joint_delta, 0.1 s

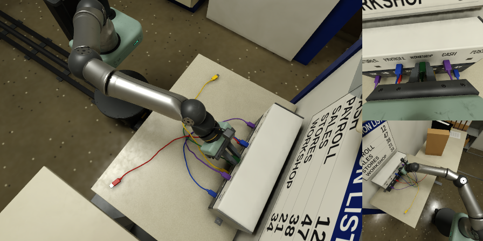R joints 49 71 79 63 96 -38 21, 843 -207 918, 79 0 -61, 0 -100 0, 15. Torso joints 383. Base. Camera 758 -433 1569, -19 34 -92, 83 55 3

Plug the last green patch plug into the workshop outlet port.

R501499499503499501503511
